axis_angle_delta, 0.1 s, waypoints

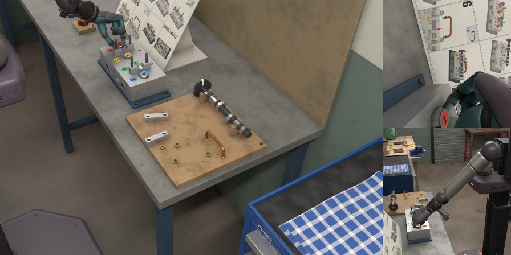R 530 212 73, 20 -48 -86, 92 39 0, 15, tips 15 26 124, 15 67 125, 7 45 63, -10 43 56, -22 42 51. Base. Camera -13 -1066 971, 41 60 -69, 84 -53 3

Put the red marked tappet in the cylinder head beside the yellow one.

position: 0.1 0.0 -0.2; rotation: 0.30 -0.95 -0.01 0.1; gripper: 0.0; thumb: 0.0 0.1 0.0; index: 0.0 -0.1 0.0; middle: 0.0 0.0 0.0; ring: 0.0 0.0 0.0; little: 0.1 0.0 0.2
base: 0.0 0.0 0.0
